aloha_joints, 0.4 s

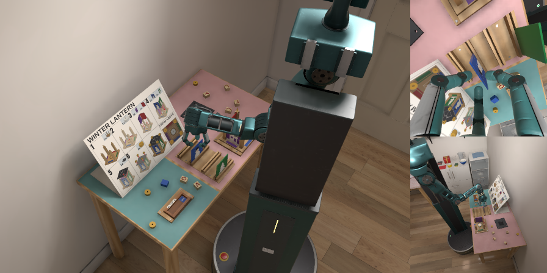R joints -99 15 84 -40 -95 -98, 89 395 122, 0 0 -100, -98 -20 0, 30, tips 0 -23 153, 21 12 152, -20 12 152. Torso joints 812. Base. Camera -913 44 1469, 60 19 -78, 31 -95 1
[-1.726, 0.262, 1.468, -0.699, -1.665, -1.711, 0.20, 0.000, -0.023, 0.153, 0.021, 0.012, 0.152, -0.020, 0.012, 0.152, 0.812, 0.000, 0.000, 0.000]

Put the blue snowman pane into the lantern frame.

[-1.726, 0.264, 1.369, -0.695, -1.585, -1.655, 0.21, 0.000, -0.023, 0.153, 0.020, 0.012, 0.152, -0.020, 0.012, 0.153, 0.812, 0.000, 0.000, 0.000]
